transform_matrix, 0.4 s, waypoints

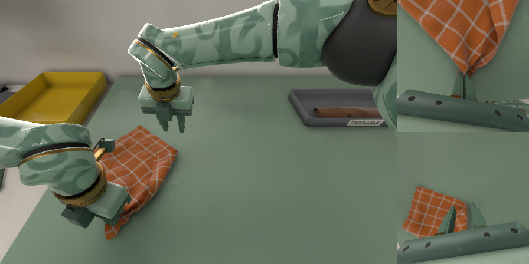R 552 65 954, 17 -4 -98, -11 -99 2, 33. L 343 181 888, 1 0 -100, -31 -95 -1, 2. Base. Head 0 44. Camera 187 0 1286, 72 0 -69, 0 -100 0
right matrix: 0.978 -0.114 0.175 0.552 -0.109 -0.993 -0.039 0.065 0.178 0.019 -0.984 0.954; gripper: 0.033
left matrix: 0.950 -0.311 0.008 0.343 -0.311 -0.950 0.003 0.181 0.006 -0.005 -1.000 0.888; gripper: 0.002
base: 0.000 0.000 0.000
head: 0.000 0.767

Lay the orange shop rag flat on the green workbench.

right matrix: 0.909 -0.380 0.172 0.555 -0.372 -0.925 -0.079 0.080 0.189 0.008 -0.982 0.938
left matrix: 0.950 -0.311 0.007 0.342 -0.311 -0.950 0.003 0.182 0.006 -0.005 -1.000 0.886; gripper: 0.000
head: -0.001 0.769
